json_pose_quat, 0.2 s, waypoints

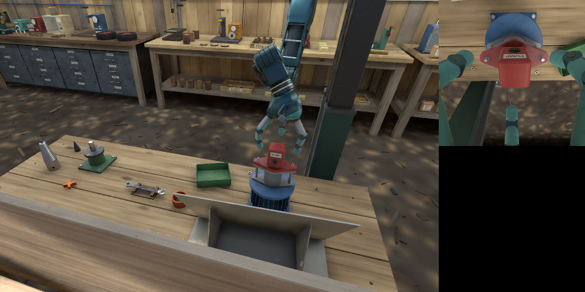R 77 428 283, 0 -1 -100, 88 -48 0, 105, tips 0 -61 153, 52 30 153, -53 30 153. Base. Camera 50 1076 692, 27 -78 -56, -95 -32 -1
{"arm": {"position": [0.077, 0.428, 0.283], "rotation": [0.003, 0.860, 0.510, -0.004], "gripper": 0.105, "thumb": [0.000, -0.061, 0.153], "index": [0.052, 0.030, 0.153], "middle": [-0.053, 0.030, 0.153]}, "base": [0.000, 0.000, 0.000]}

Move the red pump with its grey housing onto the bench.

{"arm": {"rotation": [0.003, 0.860, 0.511, -0.004], "gripper": 0.106, "index": [0.053, 0.030, 0.153], "middle": [-0.053, 0.031, 0.153]}}
